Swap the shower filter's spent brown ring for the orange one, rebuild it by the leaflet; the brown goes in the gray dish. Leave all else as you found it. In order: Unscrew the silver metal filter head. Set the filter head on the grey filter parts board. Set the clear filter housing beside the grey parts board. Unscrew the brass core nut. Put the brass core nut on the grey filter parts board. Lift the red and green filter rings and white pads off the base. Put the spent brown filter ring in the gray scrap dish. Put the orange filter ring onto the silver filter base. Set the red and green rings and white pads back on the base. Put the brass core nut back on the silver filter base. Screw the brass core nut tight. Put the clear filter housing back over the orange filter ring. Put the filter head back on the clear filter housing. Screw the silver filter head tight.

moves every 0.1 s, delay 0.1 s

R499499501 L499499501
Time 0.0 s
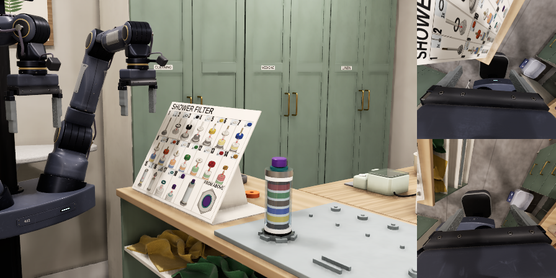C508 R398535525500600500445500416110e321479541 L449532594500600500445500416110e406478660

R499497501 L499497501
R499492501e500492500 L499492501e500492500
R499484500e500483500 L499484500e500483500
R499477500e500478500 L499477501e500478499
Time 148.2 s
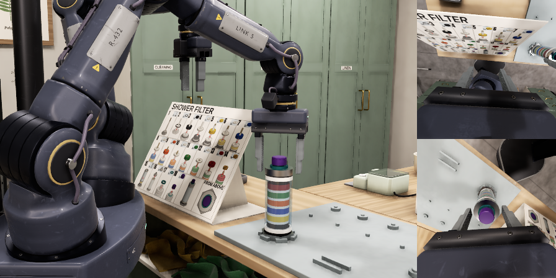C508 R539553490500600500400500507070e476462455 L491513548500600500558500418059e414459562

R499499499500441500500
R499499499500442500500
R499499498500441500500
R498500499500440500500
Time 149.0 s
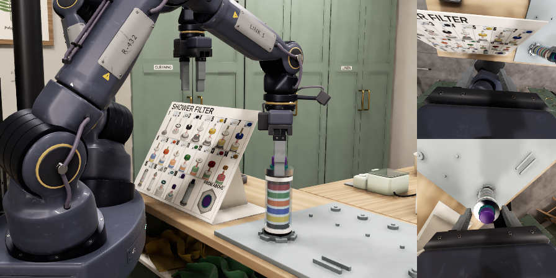C508 R539552490500600500510500401070e486462442 L491513548500600500558500418059e414459562

R499500498500440500500
R499499498500440500500
R499499499500440500500
R499499499500441500500
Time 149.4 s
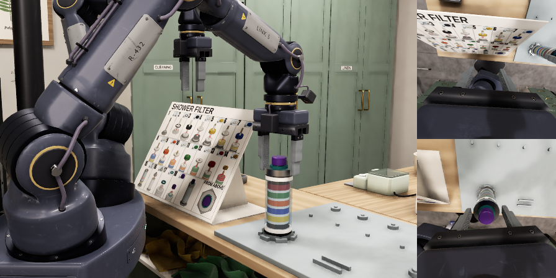C508 R539552490500600500584500445070e490464436 L491513548500600500558500418059e414459562

R499500499500441500500
R499500499500441500500
R499500499500440500500
R498499499501441500500
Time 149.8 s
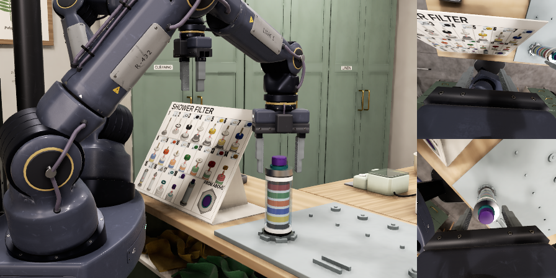C508 R539552490500600500596500530070e495467431 L491513548500600500558500418059e414459562

R498499499501440500500
R499499499500440499500
R499500499500440499500
R499500499500441500500
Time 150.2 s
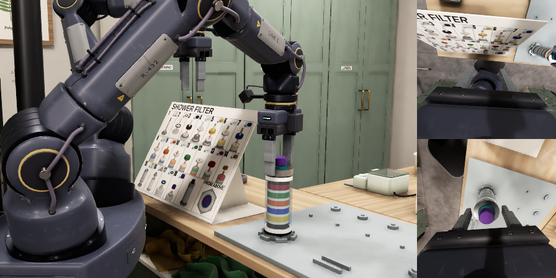C508 R539552490500600500538500592070e499471426 L491513548500600500558500418059e414459562

R499500499500441500500
R499499499500440500500
R498499499500441500500
R499499499500445500500
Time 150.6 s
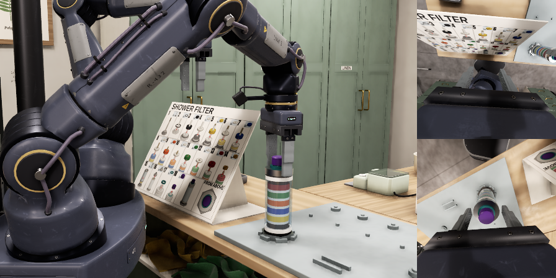C508 R539552490500600500453500588070e503475423 L491513548500600500558500418059e414459562

R499499499500465500500
R499500499500487500500
hold
hold
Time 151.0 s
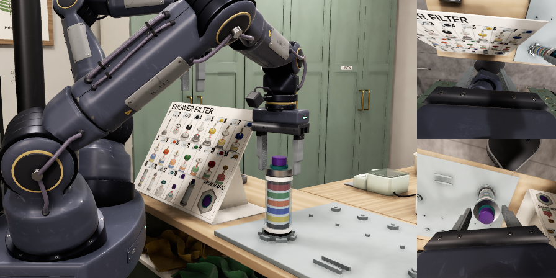C508 R539552490500600500421500561070e505477421 L491513548500600500558500418059e414459562

R499499499501500500460
R499499499501500500460
R499499499500500500460
hold
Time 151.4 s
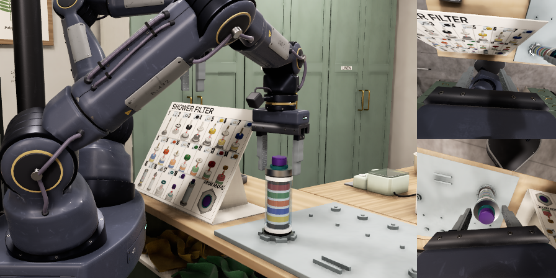C508 R539552490500600500421500561070e505477421 L491513548500600500558500418059e414459562

R499499500500500500460
R499499500500500500490
R499499500500504500490
R499500499500524500490
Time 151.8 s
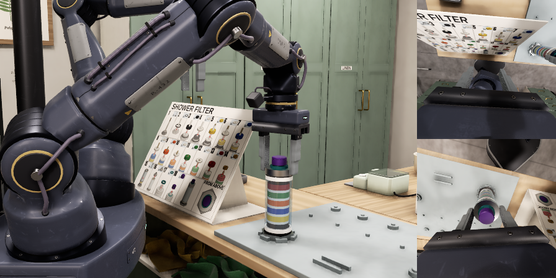C508 R539552490500600500421500561058e505477422 L491513548500600500558500418059e414459562

R499500499500546500500
R499500499500558500500
R499500500500560500500
R499500499500560500500
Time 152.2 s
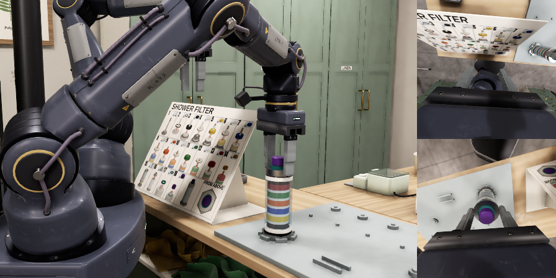C508 R539552490500600500476500597058e501473425 L491513548500600500558500418059e414459562

R499500499500560500500
R499500499500559500500
R499500499500560500500
R499500499500559500500
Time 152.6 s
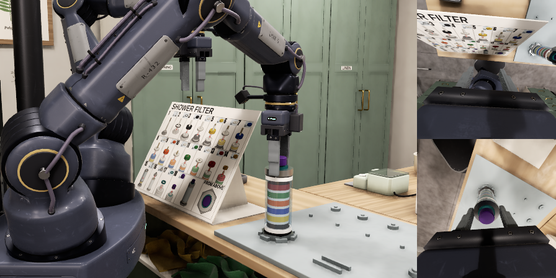C508 R539552490500600500560500580058e497468429 L491513548500600500558500418059e414459562

R499500499500559500500
R499500499500559500500
R499500499500559500500
R499499499500560501500
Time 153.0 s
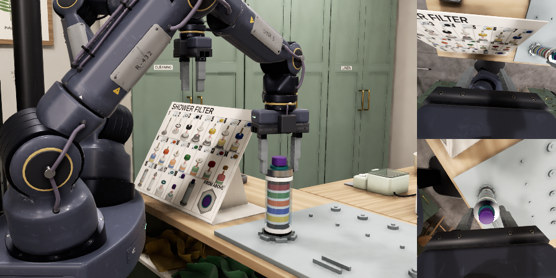C508 R539553490501600500600499506058e492465434 L491513548500600500558500418059e414459562

R499499499500560501500
R498500499500558500500
R498500499500559500500
R499499499500560501500
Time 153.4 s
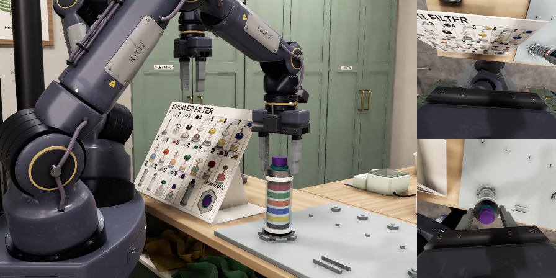C508 R539553490501600500569499427058e487463439 L491513548500600500558500418059e414459562

R499499499501560501500
R499499499501559500500
R499500500501558500500
R499500500501559500500
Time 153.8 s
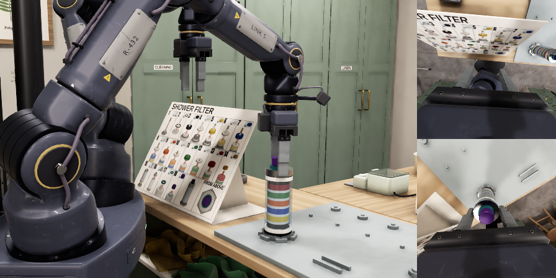C508 R539553490500600500487500401058e483462445 L491513548500600500558500418059e414459562

R499499500501559500500
R499499500501559500500
R499499500500560499500
R499499500500560499500
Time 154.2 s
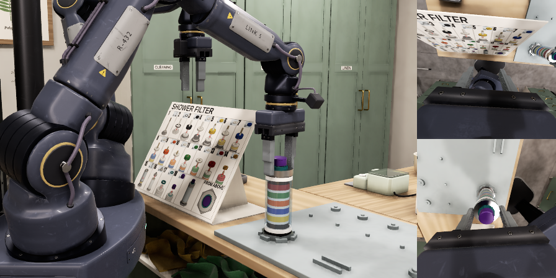C508 R539553490499600500416500446058e479461452 L491513548500600500558500418059e414459562

R499499499500560499500
R499500499500559500500
R499499499500560500500
R499499499500560500500
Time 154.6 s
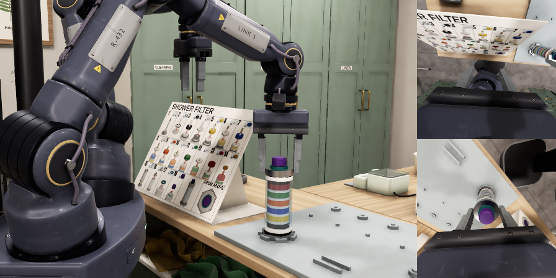C508 R539553490500600500405500530058e474462459 L491513548500600500558500418059e414459562

R499499499500556500514
R499499499500536500511
hold
hold
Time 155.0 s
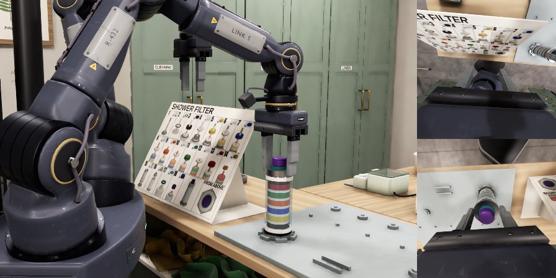C508 R539553490500600500442500582068e471464464 L491513548500600500558500418059e414459562

R499500499500496500500
R499500499500476500500
R499499499500454500500
R499499498500443499500
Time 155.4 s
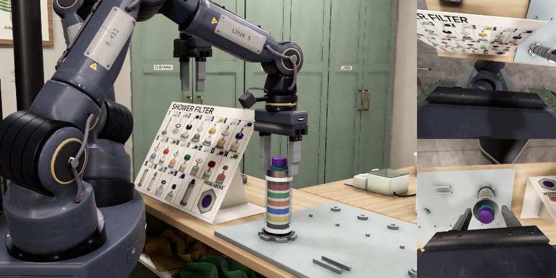C508 R539553490500600500425500566069e473463461 L491513548500600500558500418059e414459562

R499499499500441499500
R498500499500441500500
R499499499500441500500
R499499499500441500500
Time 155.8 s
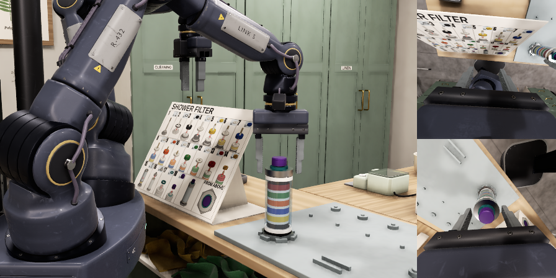C508 R539553490500600500401500486069e478461453 L491513548500600500558500418059e414459562

R499499499500441500500
R499499498500442500500
R498499499500442500500
R498499499500442500500
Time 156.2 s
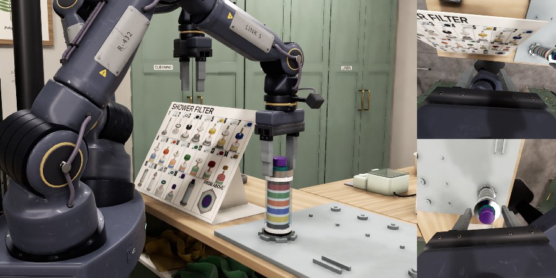C508 R539553490500600500447500415069e482461447 L491513548500600500558500418059e414459562

R499499499500441500500
R499500499500442500500
R499500499500441500500
R499500498500441500500
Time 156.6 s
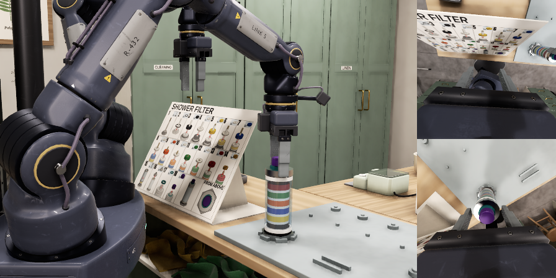C508 R539553490500600500530500405069e487463440 L491513548500600500558500418059e414459562

R499499498500441500500
R498499499500441500500
R499499499501442500500
R499500499500442500500
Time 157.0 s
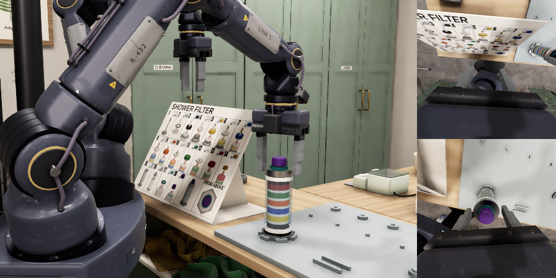C508 R539553490500600500593500462069e492465434 L491513548500600500558500418059e414459562

R499500499500441499500
R499499500500441499500
R499499499500442500500
R499500499500442500500
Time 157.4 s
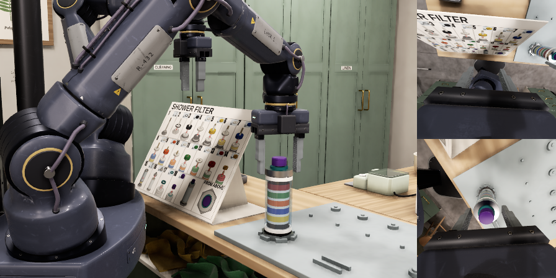C508 R539553490500600500589500545069e496468430 L491513548500600500558500418059e414459562

R499500499500441500500
R498499499500441500500
R498499499500440500500
R499499499500441500500
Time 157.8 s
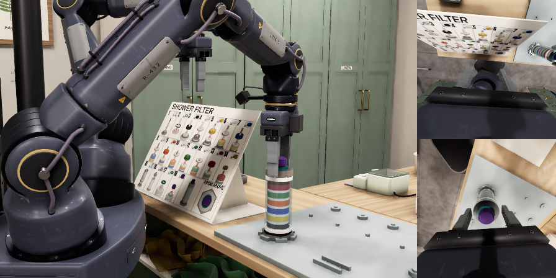C508 R539553490500600500523500597069e500472426 L491513548500600500558500418059e414459562

R499500499500441500500
R499500499501442500500
R499499499501446500500
R499499499500466500500
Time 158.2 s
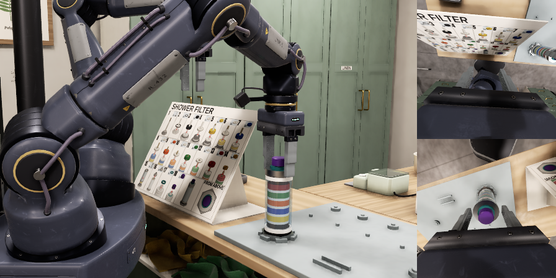C508 R539553490500600500441500581069e504476422 L491513548500600500558500418059e414459562

R499500499500487500500
hold
hold
R499499499500500500460
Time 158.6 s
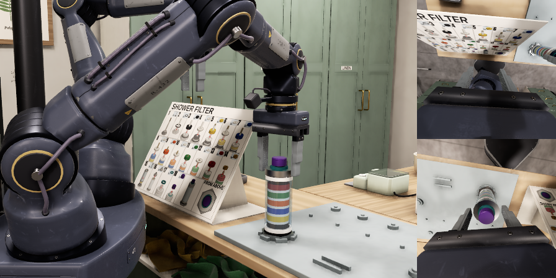C508 R539553490500600500425500567069e505477421 L491513548500600500558500418059e414459562

R499499499500500500460
R499499499500500500460
R499499499500500499460
R499499499500500499490
R499499499500500500490
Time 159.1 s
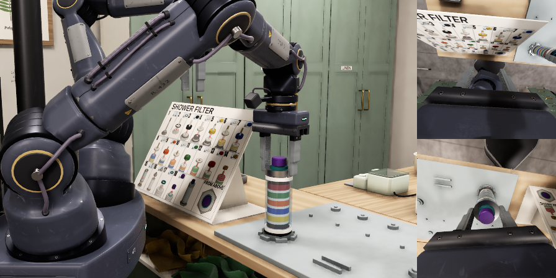C508 R539553490500600500425500566057e505477421 L491513548500600500558500418059e414459562

R499499499500504500490
R498499499500524499500
R499499499500546500500
R499499499500557500500
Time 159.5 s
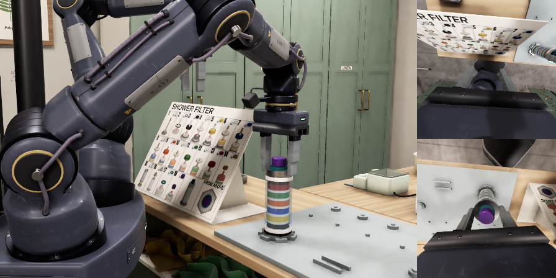C508 R539553490500600500443500582057e503475423 L491513548500600500558500418059e414459562

R499499500500559500500
R499499499500558500500
R499499499500559500500
R499499499500559500500
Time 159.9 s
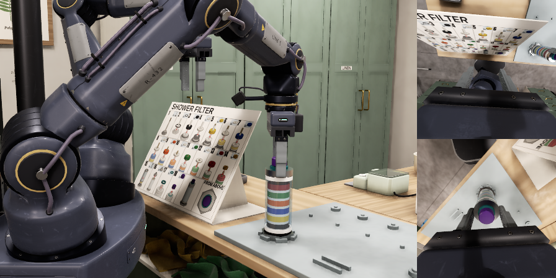C508 R539553490500600500525500597057e499470427 L491513548500600500558500418059e414459562

R499499499500560500500
R499499499500559500500
R499499499500559500500
R499499499500558500500
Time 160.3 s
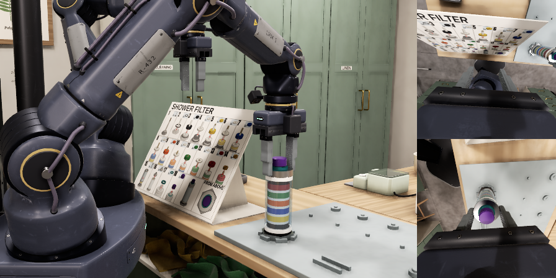C508 R539553490500600500590500543057e494467431 L491513548500600500558500418059e414459562

R499499499500558501500
R499499499500560501500
R498499500500558500500
R498499500500559500500
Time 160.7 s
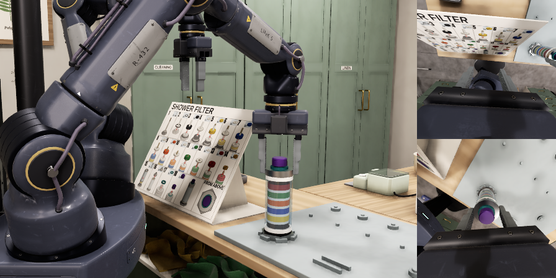C508 R539553490500600500591500459057e490464437 L491513548500600500558500418059e414459562

R499499499501558500500
R499499499501559501500
R499499500501559500500
R499499500501558500500
